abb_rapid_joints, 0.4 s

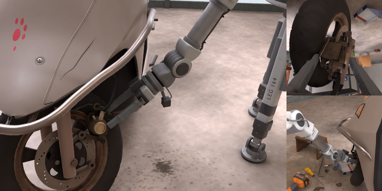R joints 3 107 -18 45 25 -22 13, 726 -187 322, 75 -32 -58, 46 88 11, 75. Torso joints 56. Camera 1151 443 830, -57 -65 -50, -76 65 2
MoveAbsJ [3.5,106.8,-17.9,44.7,24.7,-22.3,13.2], vmax, fine, tool0;
g_MoveTo 74.6;
Set_torso [56.5];

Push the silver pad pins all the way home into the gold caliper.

MoveAbsJ [2.7,104.1,-17.0,50.3,23.5,-25.5,14.6], vmax, fine, tool0;
g_MoveTo 79.6;
